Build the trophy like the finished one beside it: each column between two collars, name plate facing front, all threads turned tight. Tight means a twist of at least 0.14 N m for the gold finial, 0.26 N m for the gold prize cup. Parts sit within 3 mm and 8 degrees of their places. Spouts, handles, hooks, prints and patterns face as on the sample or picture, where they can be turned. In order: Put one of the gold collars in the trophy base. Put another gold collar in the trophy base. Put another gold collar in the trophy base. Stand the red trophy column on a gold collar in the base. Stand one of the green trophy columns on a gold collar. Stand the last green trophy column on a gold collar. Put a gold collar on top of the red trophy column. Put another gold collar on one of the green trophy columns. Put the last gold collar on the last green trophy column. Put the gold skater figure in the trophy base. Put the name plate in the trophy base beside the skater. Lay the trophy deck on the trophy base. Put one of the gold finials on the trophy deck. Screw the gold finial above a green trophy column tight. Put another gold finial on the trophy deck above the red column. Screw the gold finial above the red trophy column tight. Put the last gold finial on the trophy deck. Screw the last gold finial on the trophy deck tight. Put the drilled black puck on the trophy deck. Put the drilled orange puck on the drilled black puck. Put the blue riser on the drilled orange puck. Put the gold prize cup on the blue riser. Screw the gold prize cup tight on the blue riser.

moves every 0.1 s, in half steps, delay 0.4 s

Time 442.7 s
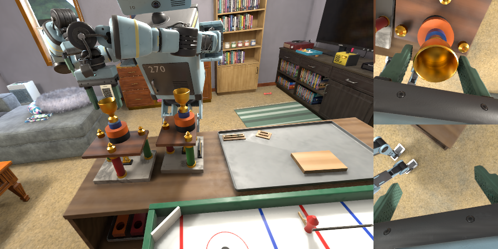C532 R386545449519596482435499424110e327539497 L427561384500600500401500488068e494520420

L500500500500394500500
L500500500500394500500
L500500500500392500500e498496500
L500500500500392500500
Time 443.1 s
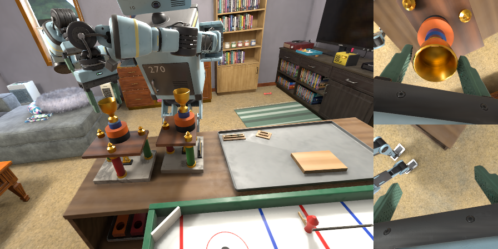C532 R386545449519596482435499424110e327539497 L427561384500600500439500421068e494520420

L500500500500392500500
L500498500500394500500e500494502
L500500500500394500500
L500500500500394500500
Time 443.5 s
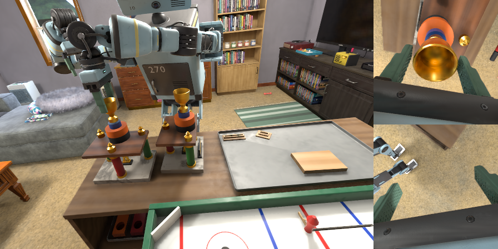C532 R386545449519596482435499424110e327539496 L427561384500600500513500401068e494520420

L500502502500394500500
L500500500500394500500e506494503
L500500500500392500500
L500498500500392500500
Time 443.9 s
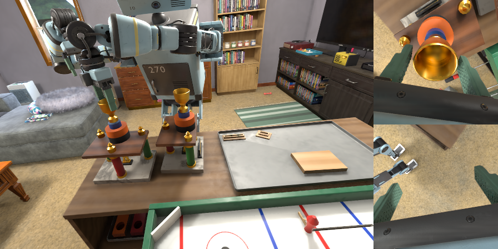C532 R386545449519596482435499424110e327539496 L427561384500600500580500440068e494519420

L500502502500394500500
L500500500500394500500
L500500498500394500500e504496500
L500500500498394500500
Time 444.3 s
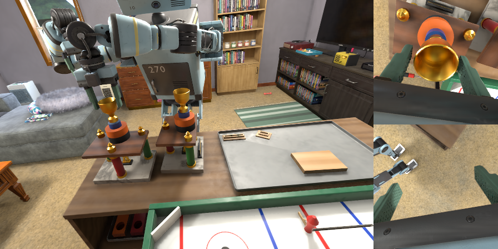C532 R386545449519596482435499424110e327539497 L427561384500600500599500514068e494518421

L500500500498392500500
L500496500500396502500
L500500500500414500500e502492504
L500500500500438500500
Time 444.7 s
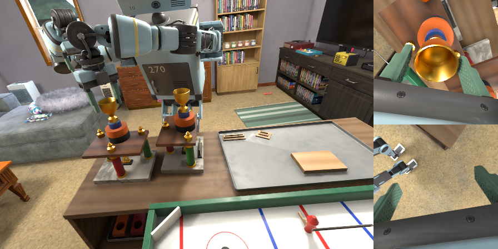C532 R386545449519596482435499424110e327539496 L427561384500600500559500580068e494519421

L500500500500468500500
hold
L500498500500498500500
L500498500500500500486
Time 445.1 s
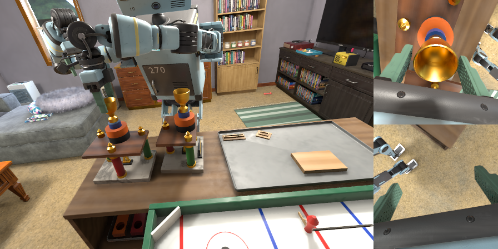C532 R386545449519596482435499424110e327539496 L427561384500600500491500600068e495518420

hold
hold
hold
L500500500500504500500
